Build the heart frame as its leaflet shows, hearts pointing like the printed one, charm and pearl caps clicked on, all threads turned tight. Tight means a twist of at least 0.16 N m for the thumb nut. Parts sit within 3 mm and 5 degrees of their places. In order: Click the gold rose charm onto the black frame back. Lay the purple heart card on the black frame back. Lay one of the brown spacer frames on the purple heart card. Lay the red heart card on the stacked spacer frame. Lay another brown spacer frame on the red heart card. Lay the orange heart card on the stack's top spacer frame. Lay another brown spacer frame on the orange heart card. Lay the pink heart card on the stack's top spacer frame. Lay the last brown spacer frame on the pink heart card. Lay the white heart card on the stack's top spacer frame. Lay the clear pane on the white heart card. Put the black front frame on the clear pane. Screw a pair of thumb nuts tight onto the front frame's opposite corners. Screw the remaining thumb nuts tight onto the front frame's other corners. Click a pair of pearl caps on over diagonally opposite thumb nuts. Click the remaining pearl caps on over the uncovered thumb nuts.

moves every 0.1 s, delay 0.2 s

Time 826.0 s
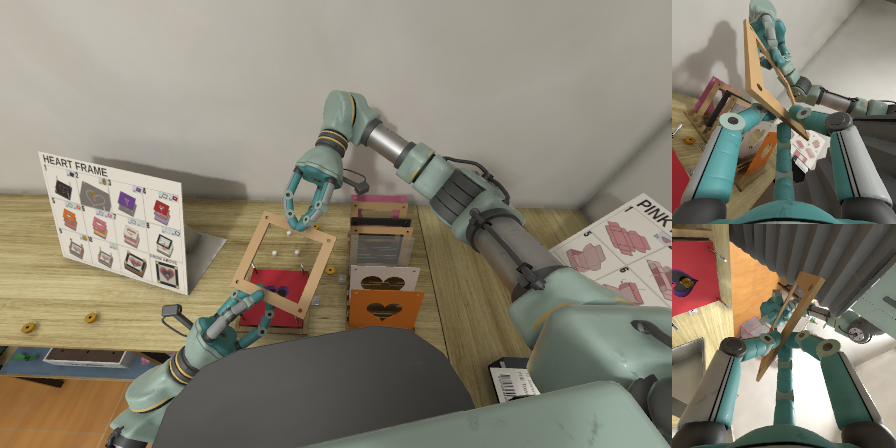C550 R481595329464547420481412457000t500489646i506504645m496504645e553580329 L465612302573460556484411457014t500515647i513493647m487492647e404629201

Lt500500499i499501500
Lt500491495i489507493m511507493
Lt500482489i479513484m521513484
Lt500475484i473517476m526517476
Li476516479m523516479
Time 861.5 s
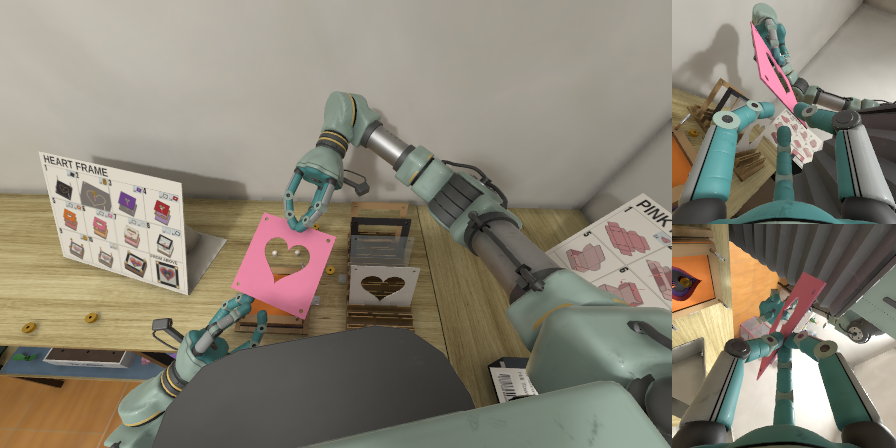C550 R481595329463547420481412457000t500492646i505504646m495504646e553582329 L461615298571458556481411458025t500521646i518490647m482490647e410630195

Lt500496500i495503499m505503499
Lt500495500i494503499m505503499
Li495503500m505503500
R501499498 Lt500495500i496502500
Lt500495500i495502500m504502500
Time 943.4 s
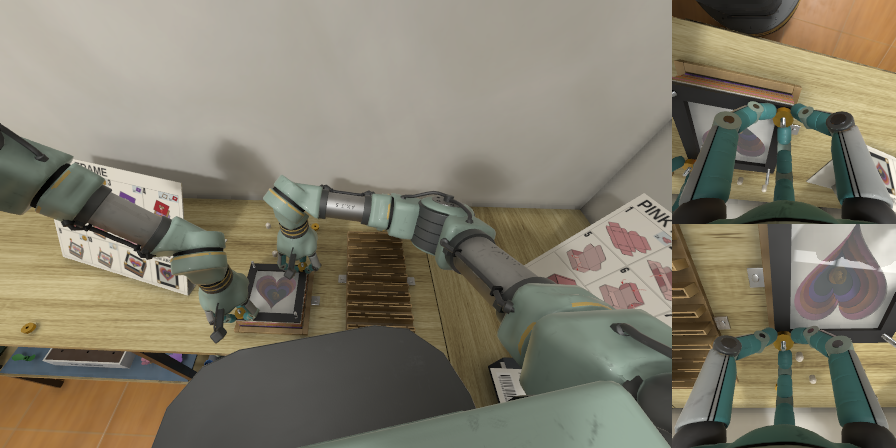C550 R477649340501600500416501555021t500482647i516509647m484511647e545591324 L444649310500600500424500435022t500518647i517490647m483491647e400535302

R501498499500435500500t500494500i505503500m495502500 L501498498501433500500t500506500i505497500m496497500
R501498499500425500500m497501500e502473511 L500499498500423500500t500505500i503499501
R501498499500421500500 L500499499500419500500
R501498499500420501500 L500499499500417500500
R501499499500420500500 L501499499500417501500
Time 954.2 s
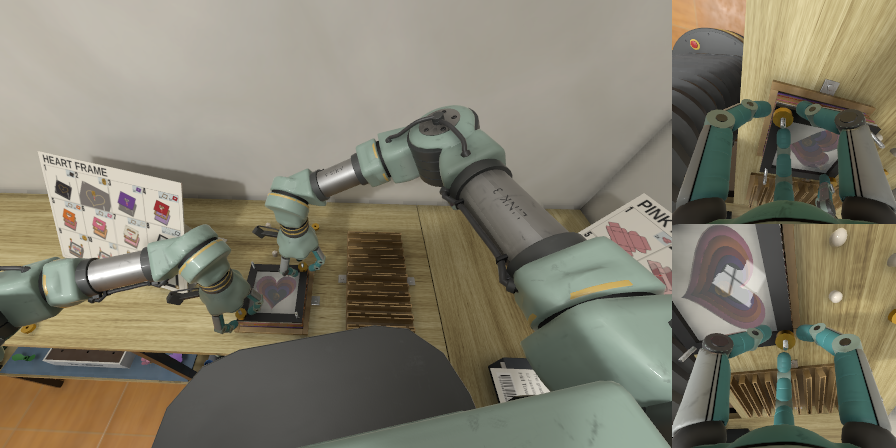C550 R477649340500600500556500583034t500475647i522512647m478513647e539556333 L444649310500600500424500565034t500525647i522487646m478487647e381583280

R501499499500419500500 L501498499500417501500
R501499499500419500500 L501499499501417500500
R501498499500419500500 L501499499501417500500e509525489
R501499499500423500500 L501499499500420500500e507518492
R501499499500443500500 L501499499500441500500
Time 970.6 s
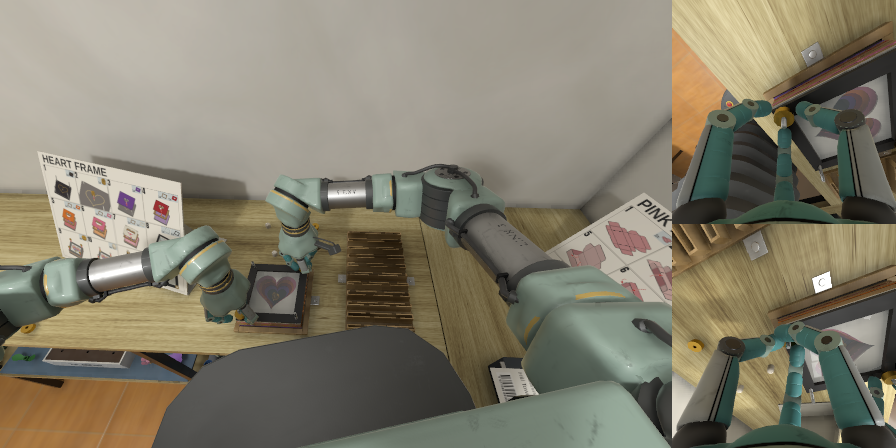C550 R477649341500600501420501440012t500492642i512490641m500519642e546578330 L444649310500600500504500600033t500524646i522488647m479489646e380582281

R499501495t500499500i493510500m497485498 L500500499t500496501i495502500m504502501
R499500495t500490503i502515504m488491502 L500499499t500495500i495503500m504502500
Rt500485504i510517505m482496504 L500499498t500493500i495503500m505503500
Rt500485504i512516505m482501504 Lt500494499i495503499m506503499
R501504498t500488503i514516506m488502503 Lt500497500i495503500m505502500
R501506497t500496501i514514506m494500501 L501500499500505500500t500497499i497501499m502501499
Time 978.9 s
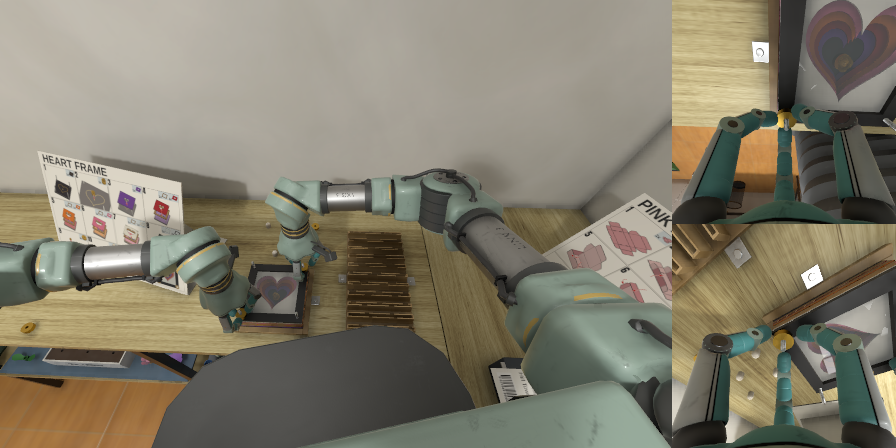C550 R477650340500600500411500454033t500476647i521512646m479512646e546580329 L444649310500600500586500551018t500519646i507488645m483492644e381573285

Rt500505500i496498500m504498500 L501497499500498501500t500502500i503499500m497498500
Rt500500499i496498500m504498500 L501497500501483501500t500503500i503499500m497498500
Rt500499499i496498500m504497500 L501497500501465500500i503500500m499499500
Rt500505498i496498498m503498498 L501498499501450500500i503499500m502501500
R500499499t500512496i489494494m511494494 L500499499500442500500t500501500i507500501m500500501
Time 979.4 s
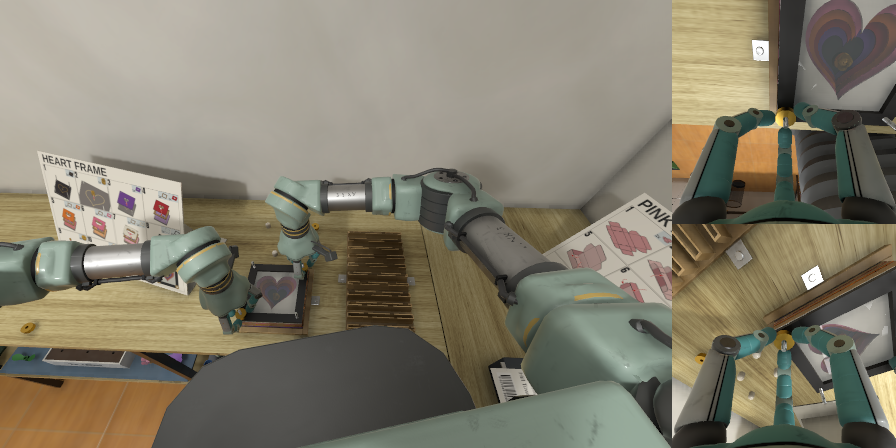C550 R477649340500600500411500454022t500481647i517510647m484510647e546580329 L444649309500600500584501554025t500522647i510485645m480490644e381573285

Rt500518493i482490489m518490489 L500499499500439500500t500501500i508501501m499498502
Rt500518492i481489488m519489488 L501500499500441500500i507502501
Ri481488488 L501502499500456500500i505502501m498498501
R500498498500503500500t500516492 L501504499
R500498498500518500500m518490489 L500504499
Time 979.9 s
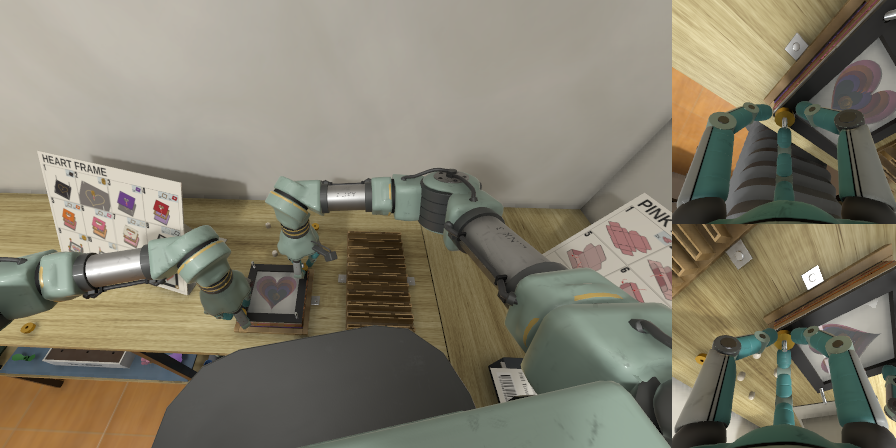C550 R477650340500600500411500454018t500483646i515509646m486508646e546580329 L444649310500600500529500596031t500525647i519486646m480489646e380580282

R500498498500535501500 L500503499
R500498498500550501500
R500498498500558501500 Lt500502501m499500501
R500498498500561500500i478492488m515487490 Lm498500501
R500498499500559500500t500514494i481497491m511486492 Lt500503501
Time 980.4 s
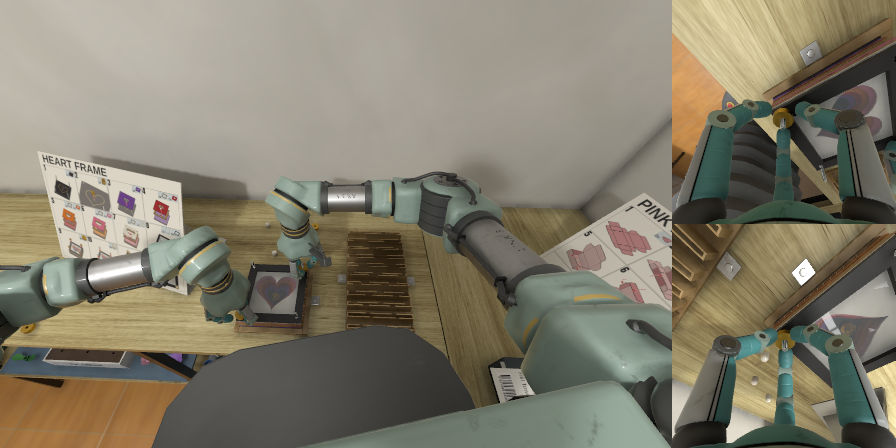C550 R477650340500600500402500479018t500483646i517506646m488510646e546582328 L444649310500600500506500600032t500523646i521488647m480487646e380582281

R500498500500544500500t500515492i479499490m512483490
R500498500500527500500t500516492i478501490m512479489
Ri477503490m510476489 Lt500503501
Ri479505491m510474488 Lm497500502
Ri480506492m509473488
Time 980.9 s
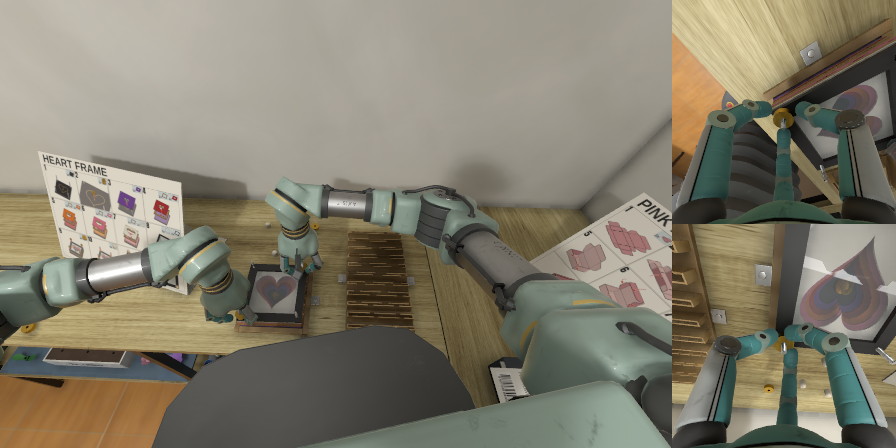C550 R477650340500600500410500544017t500484646i515500644m490516645e546588326 L444649310500600500506500600032t500524646i521488647m479488646e380582281

Ri485503494 Lt500503502
Rt500512494i492499497m510482491
R504501502t500503499i499498499m503494498 Lm497498501
Rt500495502i503498500m500502500 Lt500503501m497498501
Rt500494502i504499500m498503500
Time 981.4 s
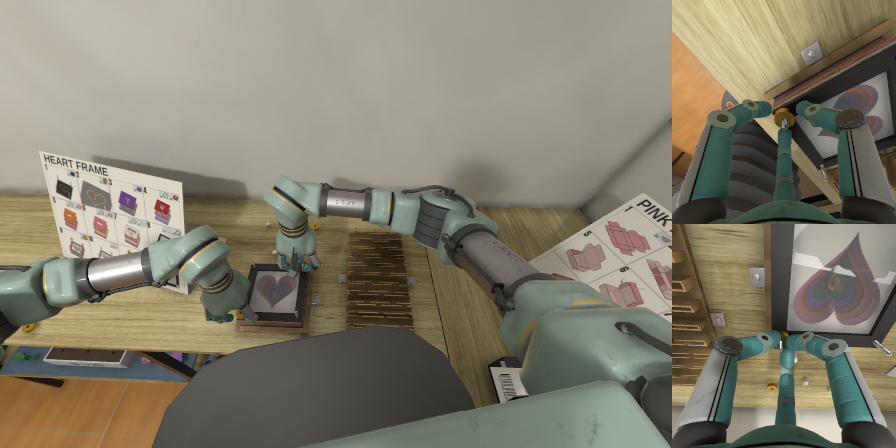C550 R476648340500600500412500548010t500487645i506508643m488512646e546588326 L444649310501600500506500600033t500525647i521488647m479489647e381582281

R504502501500496500500t500492502i505500500m496503500
R504502501500478500500t500491502i505501500m495503501 Lt500504501m497498502
R503501500500457500500t500488502i508504502m493501501
R502500500501440500500t500491501i509505503m494499501
R502499499501432500500t500497500i510505504m495498500
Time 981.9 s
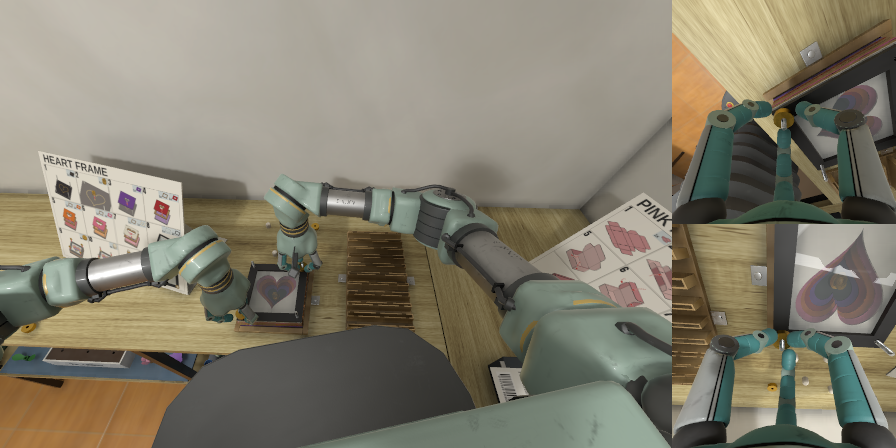C550 R477649340500600500410500544020t500480646i511507643m486515646e546588326 L444649310500600500506500600033t500524646i521488647m479488646e380582281

R501498499501429500500t500501500i506503502m497498500
R501498499500428500500i503501501 Lt500504502
R501499499500428500500m499499500 Lm496498502
R501499499500427500500
R501499500500427500500
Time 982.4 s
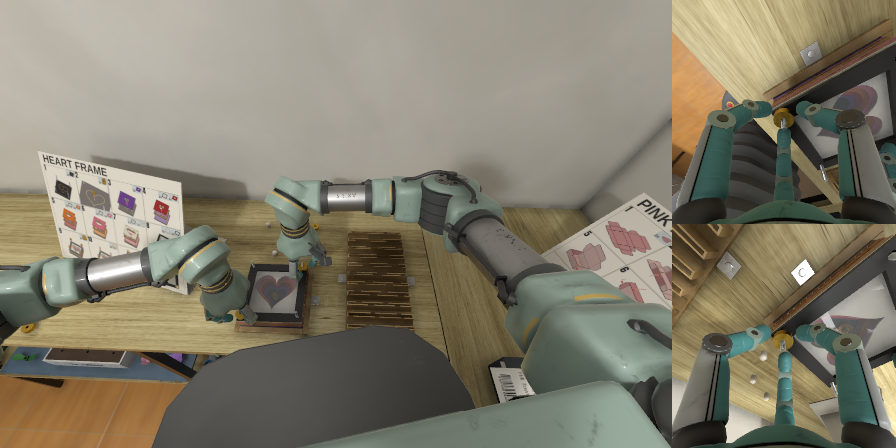C550 R477649340500600500408500462034t500475647i522512646m479513646e546580329 L444649310501600500506500600033t500525646i521488647m479488646e380582281

R501498500500431500500
R501499499500449500500
R501499499500470500500 Lt500505501
R501499499
R500499500500495500500 Lm495498502
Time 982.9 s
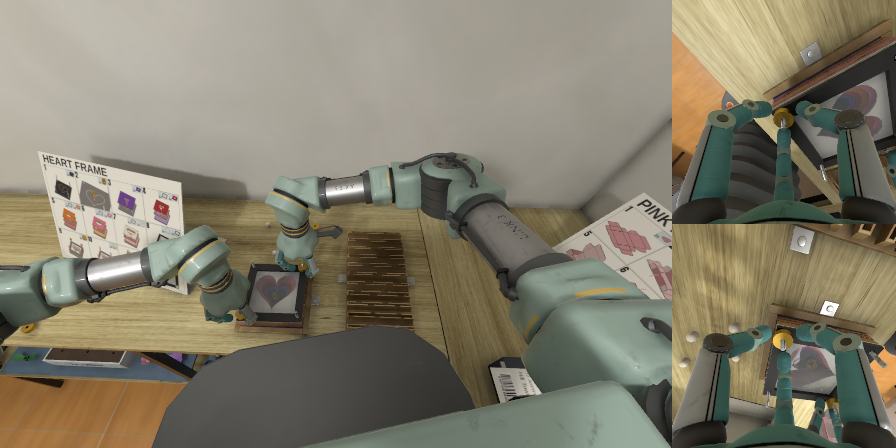C550 R477649341500600500473500404034t500475647i522512646m479513646e545573331 L444649310500600500506500600033t500525647i521488647m479488647e380582281

hold
Lm495497502
Lt500503501
Rt500505500i497499500m503498500
R501499499i496498500m504497500
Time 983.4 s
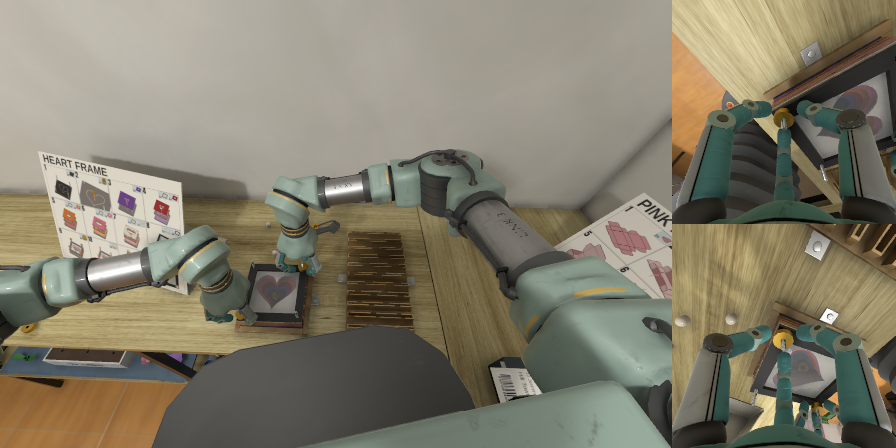C550 R477649340500600500485500401034t500475647i522512646m479513646e545572331 L444649310501600500506500600034t500526647i521488647m479488647e380582281

R501500499t500505500
Rt500505500i496498500m504497500
Rt500505500i496498500m504498500 Lt500502501
R501500499t500500499i496498500m504498500
R501500499500503500500t500499499i496498500m500500501
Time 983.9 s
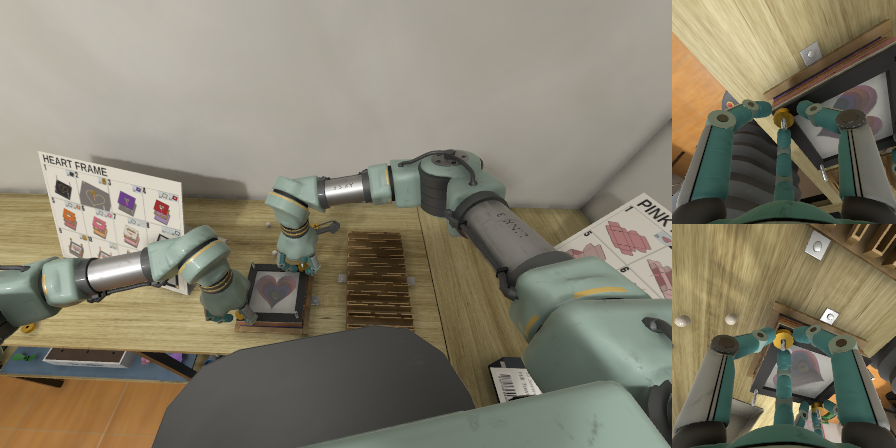C550 R477649341500600500485500401023t500481647i517510646m483510646e545572331 L444649310501600500506500600034t500526647i521488647m479488647e380582281

R501500499500518500500t500506498i496498498m504497498
R501500499500536500500t500513495i489494494m512493493
R501499499500550500500t500515494i487492492m515491491 Lm494497501
R501499499500558500500t500514494i486492492m514490491
R501499499500561500500t500515493i482492490m514488491e502522493 Lt500502501
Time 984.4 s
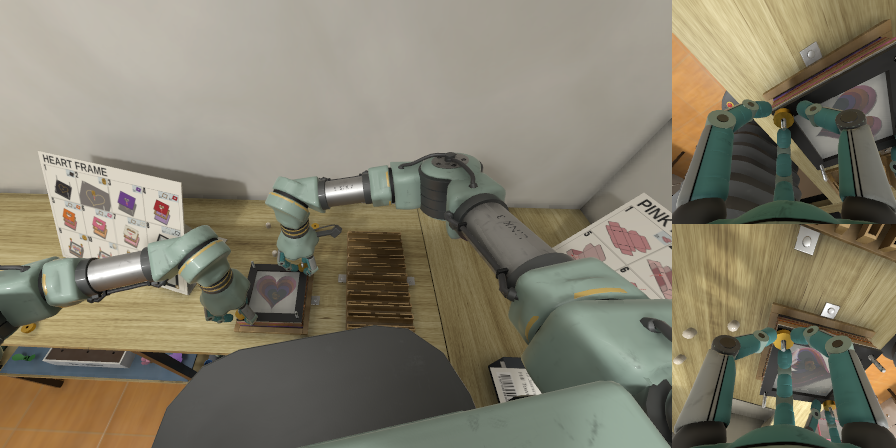C550 R477649341500600500466500406019t500482647i515508646m486510646e545573331 L444649310501600500506500600034t500525647i521488647m479488647e380582281

R501499498500559500500t500517492i477493488m513487491
R500499498500544500500i476495488m513485491 Lm496498502
R500499499i476499489m512482490
Ri476502489m511480490
Ri476503489m510478490 Lm497499502
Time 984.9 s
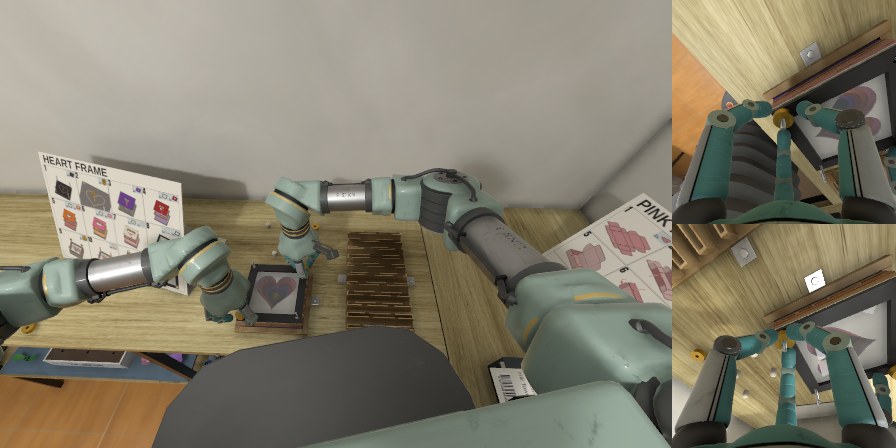C550 R477650340500600500413500451017t500484646i517501645m490513645e546580329 L444650310500600500506500600035t500525647i521488647m477487646e380582281

Ri476505490m509478490
Rt501513493i480507493m506479491
Rt501505498i492500497m506490495 Lm498498502
R500503501t500501500i500497499m502498499
Rt500497501i503498500m500504500 Lt500501501
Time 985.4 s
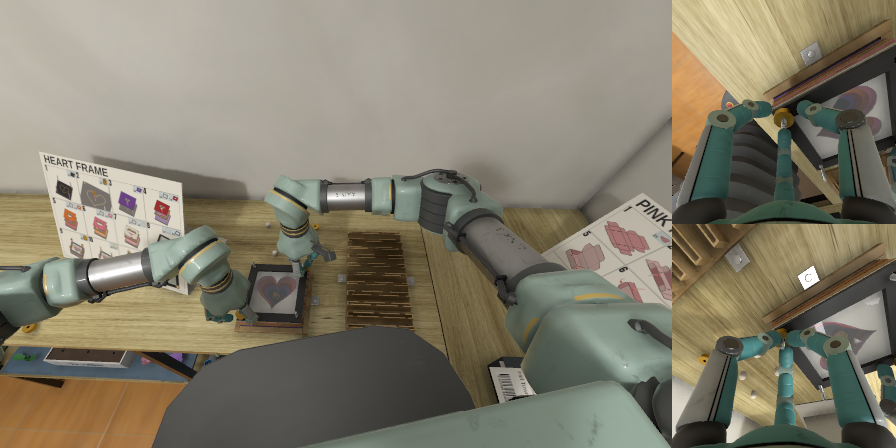C550 R477649340500600500410500457010t500487645i511506644m489509645e546581329 L444650311500600500506499600035t500526647i521488647m477488647e380582281

Rt500496501i505499500m499504500
Rt500494501i506500501m497505501
Rt500492502i507500501m496504501 Lt500501500m499498501
Rt500488503i506503502m493502501
Rt500486503i505505502m493500501 Lm499499501
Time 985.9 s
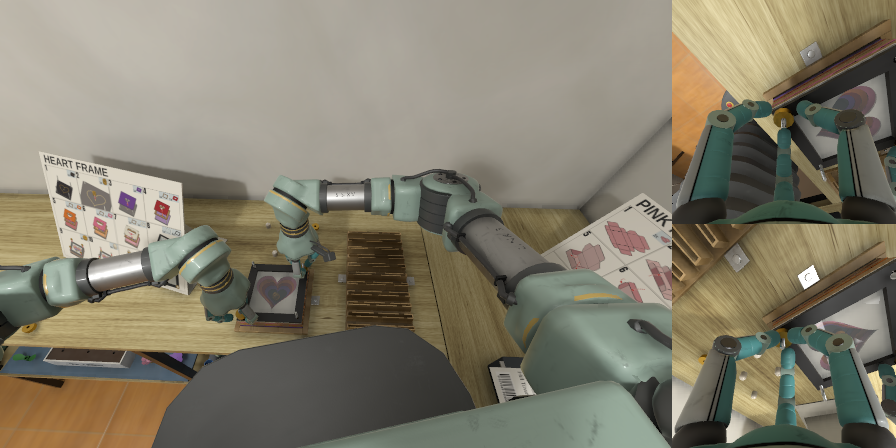C550 R477649340501600500410500457016t500486644i516505644m488513645e546581329 L444649311501600500506500600035t500525647i521488647m477487647e380582281

Rt500484504i503506502m494498501
R502501500500500501500
Rt500500501i501503500m498499500 Lm500499501
Rt500504499i500502500 Lt500501500
Rt500506499i496499500m503497500
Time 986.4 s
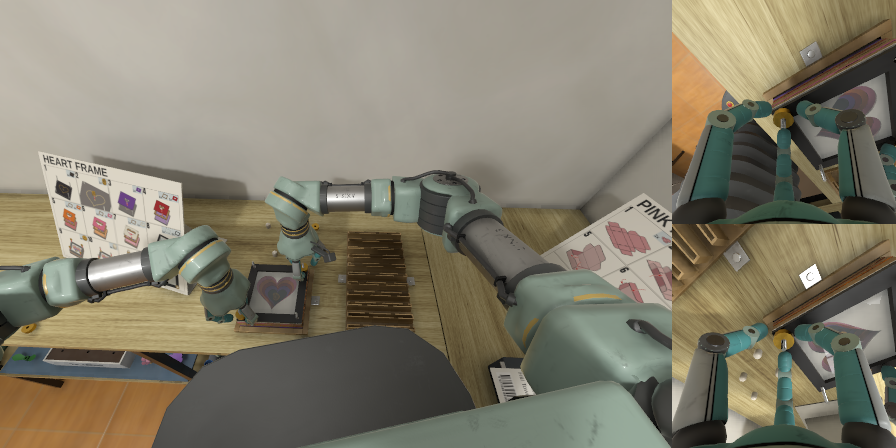C550 R477650340500600500410500457036t500470648i521511646m480513647e546581329 L444649310501600500506500600035t500525647i521488647m477487647e380582281

R500499499t500507499m504497500
Lt500500501
Rt500505500i496498500m504498500 Lm500499501
Rt500505500i496498500m504498500
Rt500505500i496498500m504498500 L500503498
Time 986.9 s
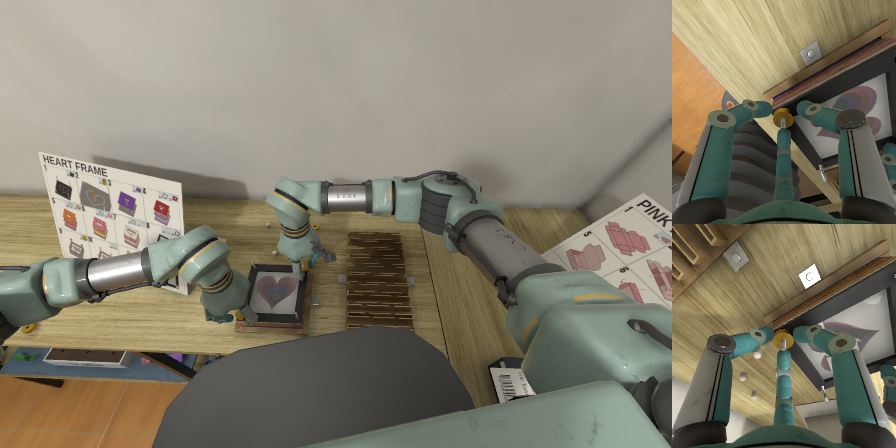C550 R477649340500600500410500457025t500479646i518510646m483510646e546581329 L444650310501600500506500600035t500525647i521488647m478487647e380582281

Rt500501500i499500500m501500500
Rt500506497i492495496m508495496 Lm501500501
Rt500512494i485491491m515491491 Lt500500499
Rt500517491i480488487m520488487
Lm501500500
hold
R500500499i481489489m519491489
hold
R500500499500503500500 Lt500500501
R500500499500518500500
R500500499500536500500
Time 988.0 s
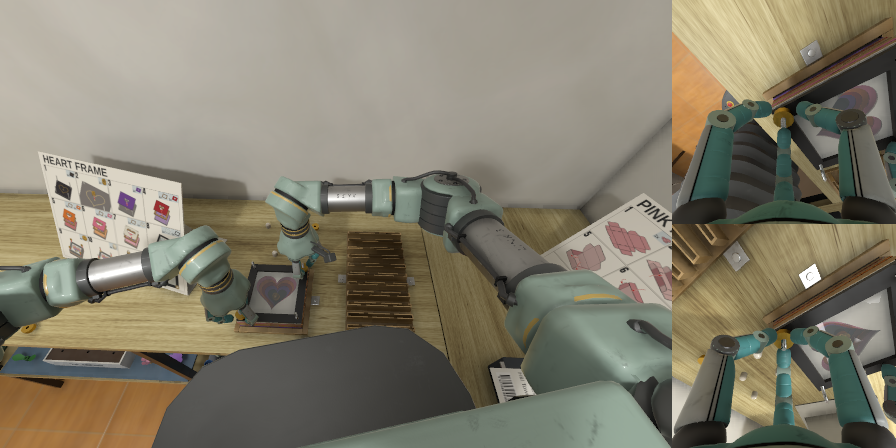C550 R477650340500600500410500457018t500482646i515509646m486508646e546581329 L444650310501600500506500600034t500525646i521488647m478488646e380582281

R500500499500550500500
R500500499500558500500m516489489
R500500498500561500500i478493488m515487490
R500499499500559500500i478496489m514485490
R500499500500544500500i477499489m513482490 Lm501500501
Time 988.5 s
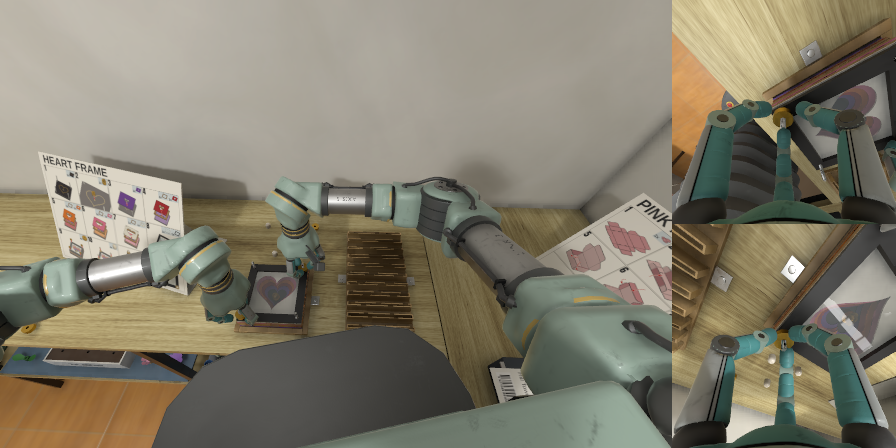C550 R477650340500600500400500498018t500482646i517504646m489511645e546585327 L444650310501600500506500600033t500524647i521488647m478487646e380582281

R500500500500527500500t500515493i477502490m511479490 Lt500501501
Ri477503490m509477489
Rt500510495i488497494m511486491 Lt500501500
hold
Rt500510496i487496493m513485490
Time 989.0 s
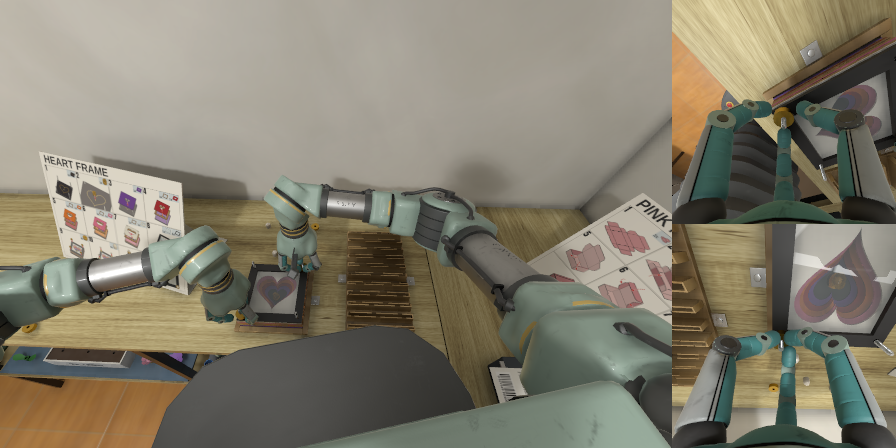C550 R477649340500600500413500549010t500487644i511503643m491512645e545589326 L444650310501600500506500600034t500525647i521488647m478488647e380582281

Rt500510495i486496492m513486490
R503502501t500505498i492499496m507489494
Rt500496501i502505501m496495499 Lm500499500
Rt500489502i510509503m488500501
R503502501501497500500t500488503i511511504m486501502
R503501500501478500500t500487504i510508503m487503503
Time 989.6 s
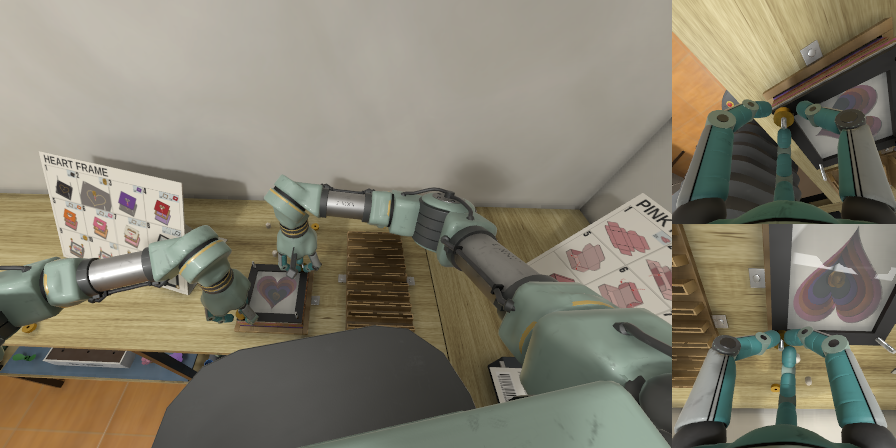C550 R477649340500600500414500551012t500486644i511504643m491512645e545589326 L444650310501600500506500600034t500525647i521488647m478488647e380582281

R502500500500457500500t500492502i504503501m493501501 Lm501500500
R500497500500439500500t500499500m498500500
R500498500500430500500m501499500
R500498499500427500500t500503500
R501499499500426500500
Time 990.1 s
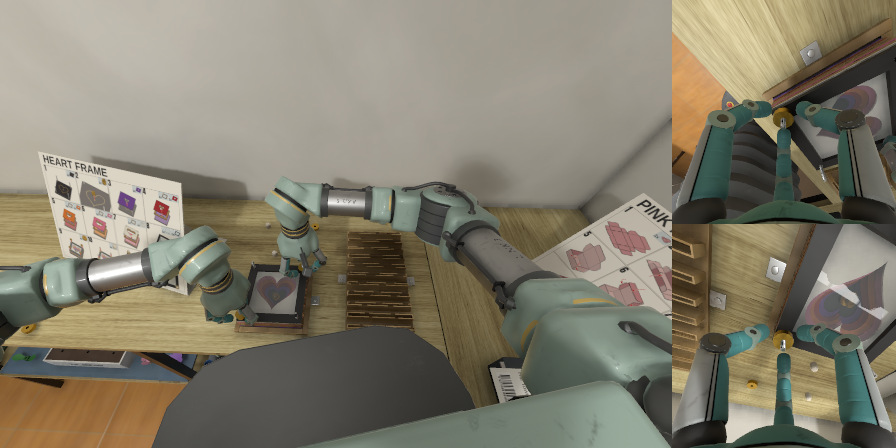C550 R477649340500600500401500511036t500473647i522513647m477513647e546586327 L444650310501600500506500600034t500525646i521488647m478487646e380582281

R501499499500425500500t500501500 Lm501500501
R501499499500425500500 Lt500502501
R501499499500425500500
R500499499500429500500
R500498500500447500500
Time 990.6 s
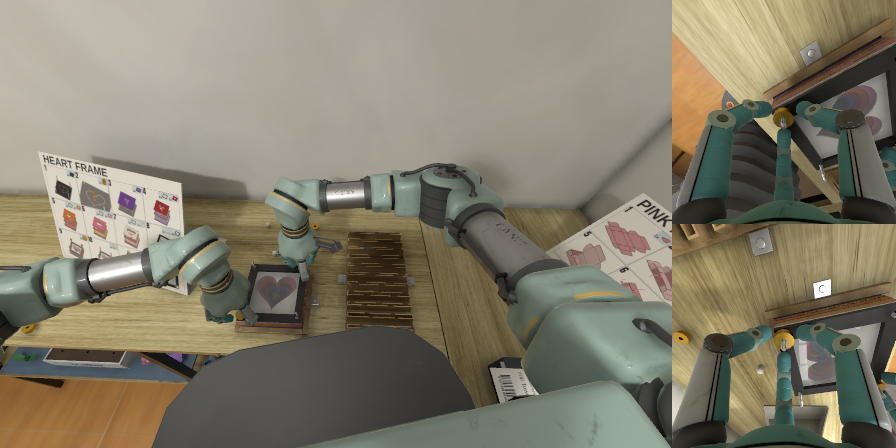C550 R477649340500600500436500423034t500475647i522513647m478512647e545578330 L444650310501600500506500600034t500525646i521488647m478488647e380582281

hold
hold
hold
hold
R501499499
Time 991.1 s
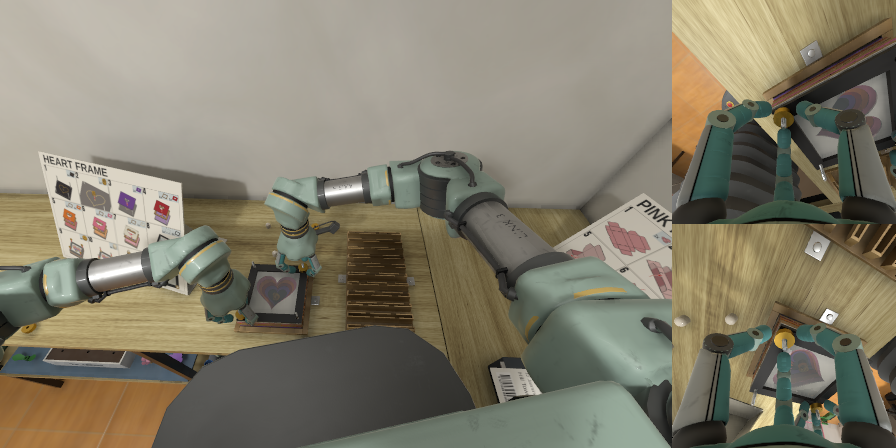C550 R477649340500600500486500401034t500475647i522513647m478512647e544573331 L444650310501600500506500600034t500525647i521488647m478488647e380582281

Rt500505500i496498500m504498500
R501500499i495497500m505497500
Rt500505500m505497500
Rt500505500i495497500m505497500
R500500500t500505500i495497500m505497500
Rt500501500i499499500m505497500
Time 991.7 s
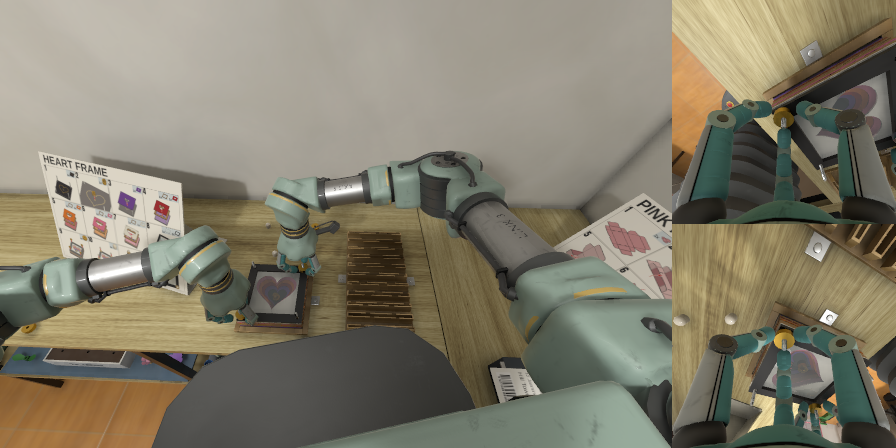C550 R477649340500600500487500401025t500480647i518510647m482510647e544573331 L444650310501600500506500600034t500525647i521488647m478488647e380582281

R500500499500503501500t500504498i495496497m505497497
R501500499500518501500t500510495i487492492m512493492 Lm501499500
R501500500500535500500t500515492i480489488m517490488
R501500500500550500500t500512494i484491491m514492492
R501499499500558500500i484492492m513491493
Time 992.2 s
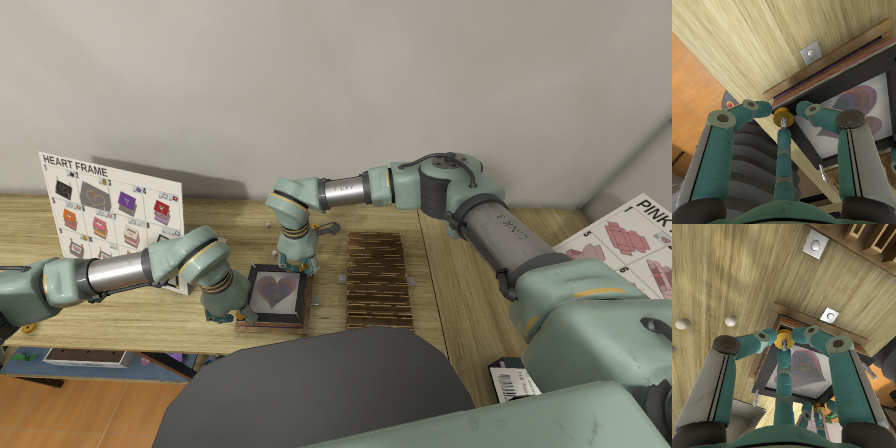C550 R477650340500600500478500402019t500483647i516509647m486509646e545573331 L444650310501600500506500600034t500525647i521488647m478488647e380582281

R501499499500561500500t500512494i481493490m513489492 Lm502500500
R501499498500559500500t500514493i476494488m513487491
R500499498500544500500t500516492i475496488m514483489
Ri475499489m513481489
Ri475503489m512479488
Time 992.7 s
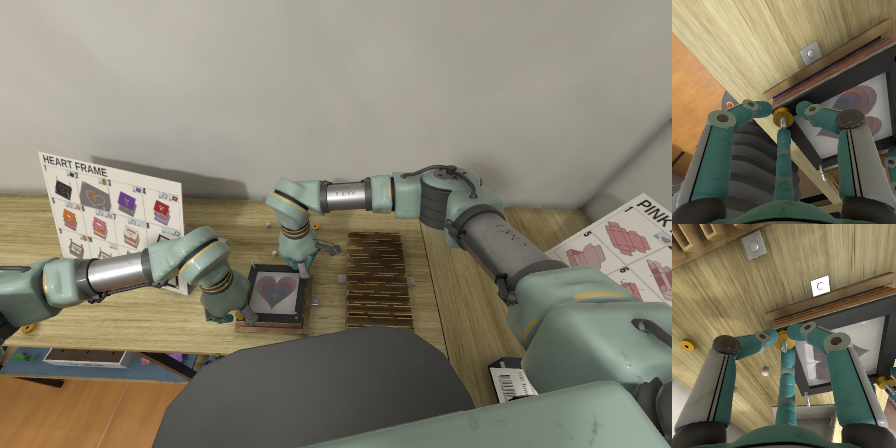C550 R477650340500600500418500442017t500484646i517502645m490513646e546579330 L444650310500600500506500600034t500525646i521488647m478487646e380582281

Ri475505489m511477488
Ri475506489m510475488 Lm502500501
Rt501515492i474507489m510474488
Rt501512495i480503492m510481491 Lt500505501i502499500m500499501
R499498500t500504498i494500498m504494498 L499501499m499498501
R499497500t500499500i501500500m499500500 L499499499t500505501m498498500
Rt500498500i502502500m498501500 L499498499m498497500
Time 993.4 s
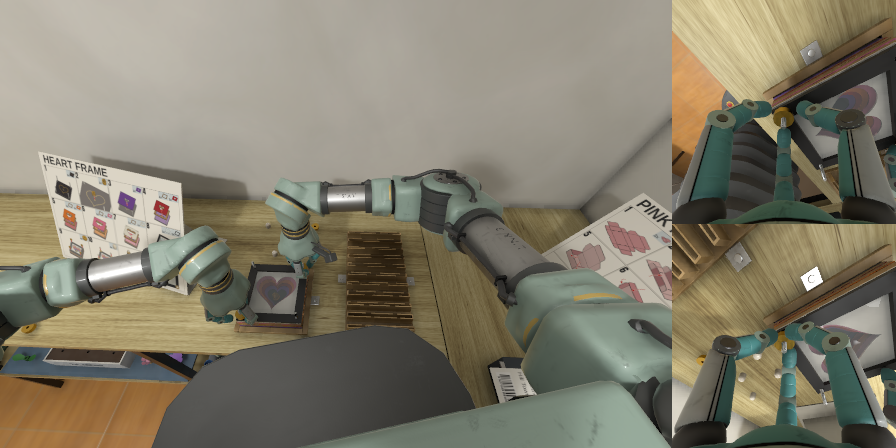C550 R477650340500600500411500455018t500483646i517500645m490514645e546581329 L444650310501600500506500600035t500526647i522487647m479488647e380582281

R500493499500498500500t500497500i502503500m496501500 L499495499500498501500
R503477500500486500500t500496500i502504500m496502500 L497479499500486501500m499499500
R509461504500472500500t500492500i506508501m491501501 L492463499500472501500t500500499m499501500
R525460514500460500500t500494500i504510501m491499501 L474461500500461500500t500498499
R542471524500454500500i502509501m492498501 L455471500500455500500t500497499m500501500
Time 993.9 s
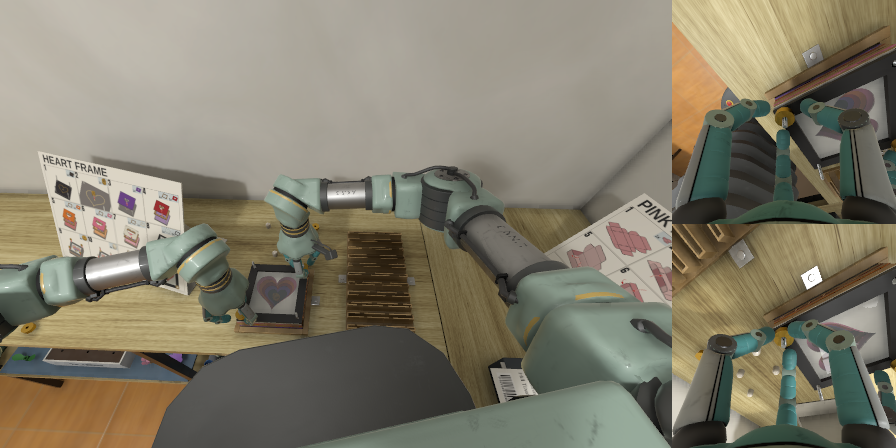C550 R477647340500600500414500450026t500478646i521503645m487516646e546579329 L443647310500600500500500600040t500530648i523487647m477485647e380582280

R555485532500452500500 L439485501500452500500
R560493537500452500500 L431493502500451500500
R563497538500451500500 L427497502500451500500
R564499539500451500500i500501500m499500500 L426498503500451501500
R564499539500451500500 L425499502500452501500
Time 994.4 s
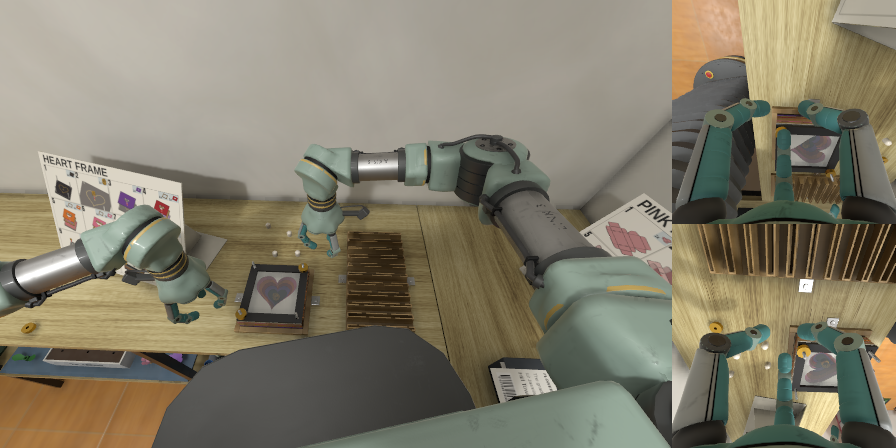C550 R494638351500600500457500410037t500473646i524512647m478514647e559567332 L424638310500600500443500582038t500527646i523487647m477487647e370577270

R564499539500451500500 L426499502500452501500
R564499539500451500500 L426499502501452501500
R564499538500451500500 L426499502501451501500
R564499538501451500500 L426499502500451501500
R564499539501451501500 L430499502500454500500
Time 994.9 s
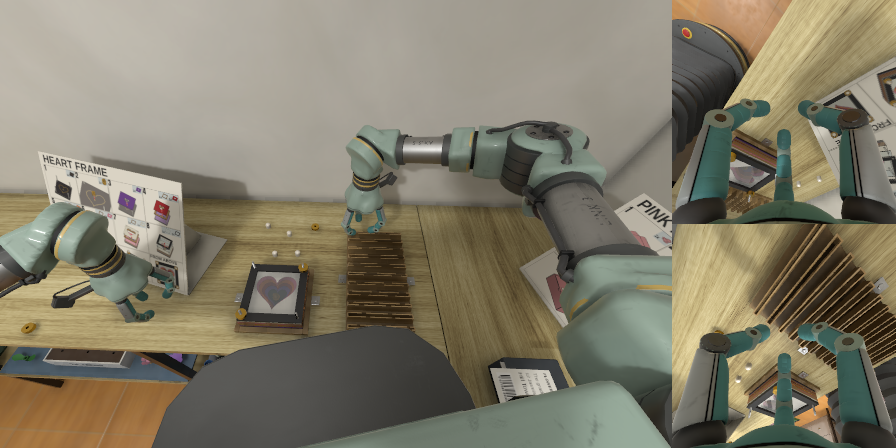C550 R518638366500600500520500402038t500473646i524513647m477514647e574560330 L396638312500600500405500532038t500527646i523487647m477487647e361575252

R564500539501451500500 L448499501500466500500
R561499537501453500500 L470499500
R545499527500465500500 L488498499
R527499515500479500500
hold
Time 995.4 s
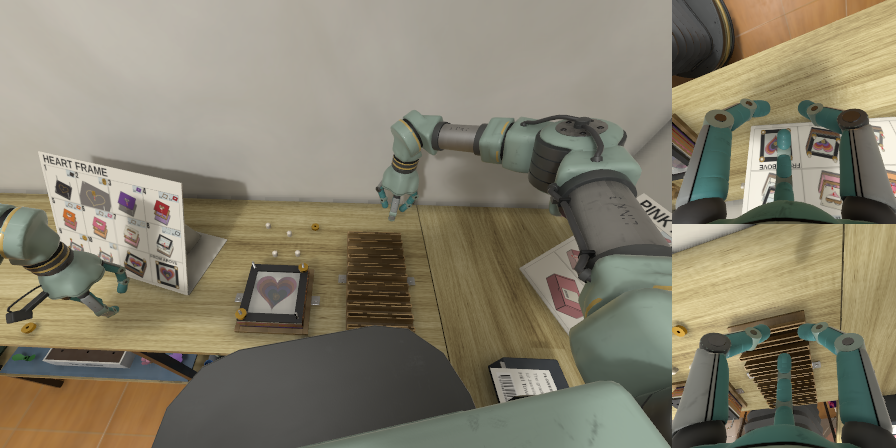C550 R541639381500600500574500433038t500473646i524513647m477514647e583557328 L375639313500600500401500484038t500527646i523487647m477487647e358573244

hold
hold
hold
hold
R501499499 B501506501
B503518502
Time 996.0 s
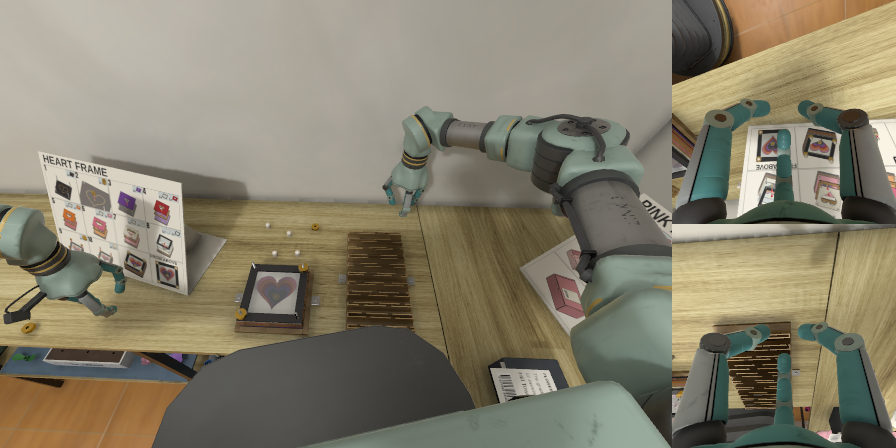C550 R546639384500600500582500442038t500473646i524513647m477514647e584557328 L374639313500600500401500483038t500527646i523487647m477487647e358572244

B505531504
B507542505
B509551507
B510558507
L500499499 B511561508
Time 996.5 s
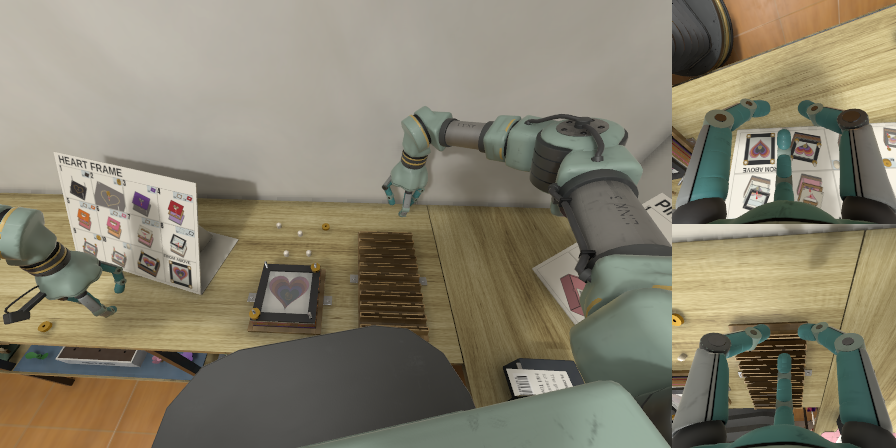C550 R544639384500600500582500442038t500473646i524513647m477514647e581557328 L373638313499600500401499483038t500527646i523487647m477487647e356572244

B511561507
B510557507
B509552507
B507544506
B506534504
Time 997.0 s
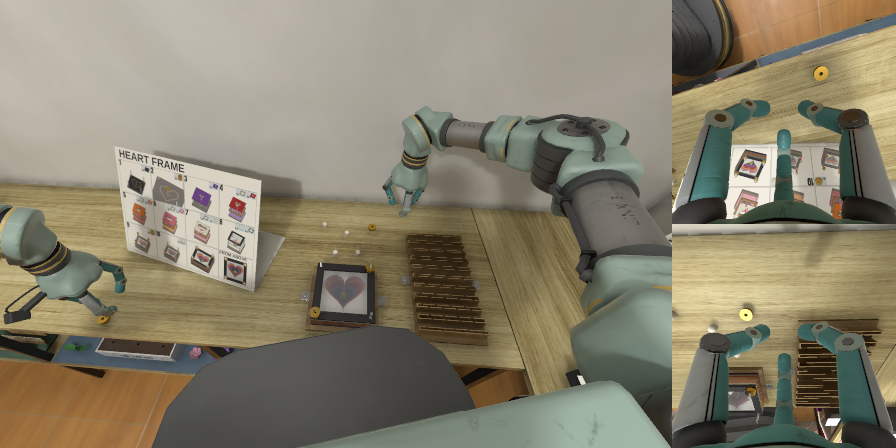C550 R546639384500600500582499442038t500473646i524513647m477514647e585557328 L374639313500600500401500483038t500527646i523487647m477487647e359572244

B504521503
hold
hold
hold
hold
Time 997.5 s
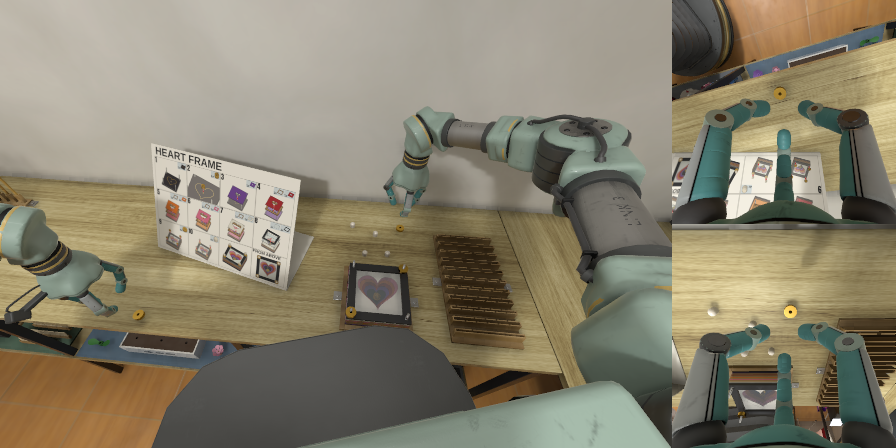C550 R547638384501600500582499442038t500473646i524513647m477514647e586557328 L375639313500600500401500483038t500527646i523487647m477487647e360572244

hold
hold
hold
hold
hold
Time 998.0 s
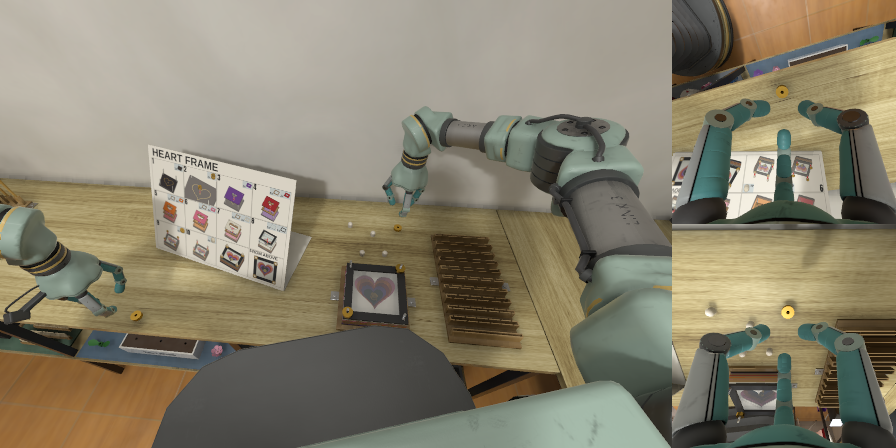C550 R546639384500600500582500442038t500473646i524513647m477514647e584557328 L374639313500600500401500483038t500527646i523487647m477487647e358572244

hold
hold
hold
R501502499 L501502499
R503518499 L502518500
